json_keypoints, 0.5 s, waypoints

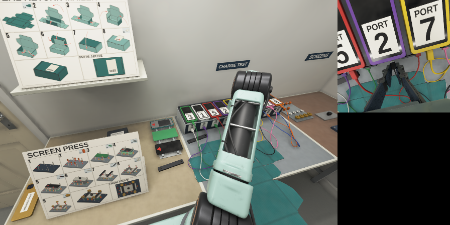R 502 -428 66, 0 0 -100, 0 -100 0, 15. Base. Camera 2 114 699, 73 -19 -65, -25 -97 0
{"arm": {"points": [502.5, -427.9, 186.0, 502.0, -410.6, 66.0, 501.9, -445.3, 66.0]}, "base": [0.0, 0.0, 0.000]}

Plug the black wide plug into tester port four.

{"arm": {"points": [505.6, -428.1, 182.1, 505.8, -418.2, 62.1, 505.8, -438.2, 62.2]}, "base": [0.1, 0.0, 0.000]}
